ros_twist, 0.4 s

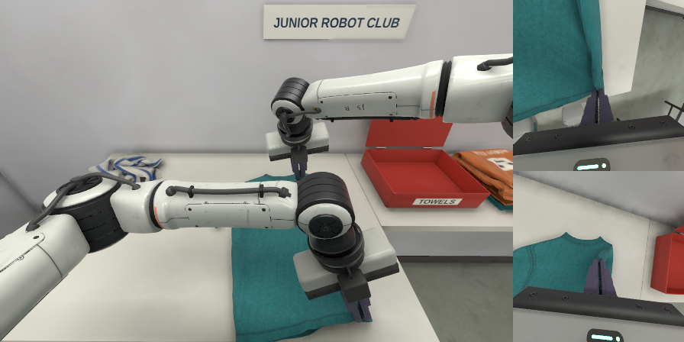R 613 -118 853, 32 -21 -92, 0 -97 23, 4. L 293 -179 816, -14 -39 -91, 14 -92 38, 4. Base. Head 0 40. Camera 155 0 1249, 76 0 -64, 0 -100 0

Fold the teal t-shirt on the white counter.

right_twist: {linear: {x: -0.004, y: 0.053, z: -0.080}, angular: {x: -0.10, y: -0.10, z: 0.02}}
right_gripper: {position: 0.005}
left_twist: {linear: {x: -0.004, y: 0.013, z: -0.012}, angular: {x: 0.05, y: 0.00, z: 0.00}}
left_gripper: {position: 0.003}
cmd_vel: {linear: {x: 0.000, y: 0.000}, angular: {z: 0.000}}
head: {pan: 0.00, tilt: 0.00}
